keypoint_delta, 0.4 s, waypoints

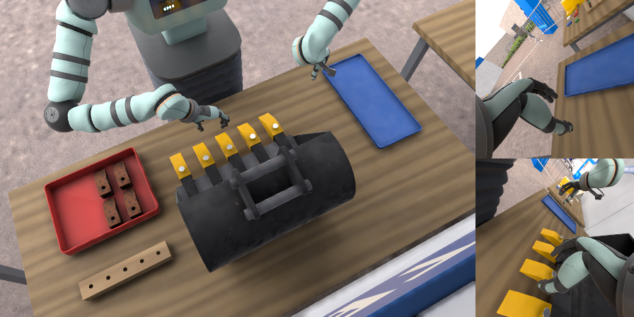R -116 898 550, 1 100 -1, 97 -1 24, 50, tips 12 8 104, 20 71 105, 5 70 105. L 217 900 751, 0 100 0, -50 0 -87, 52, tips 13 -7 105, 17 -71 106, 3 -72 105. Base. Camera 1051, -4 90 44, 100 4 0

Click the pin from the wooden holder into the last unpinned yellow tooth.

R426492488500500507494501495t500500500i500499500m500500500 L499500500498500496503500504t500500500i500500500 B500500500
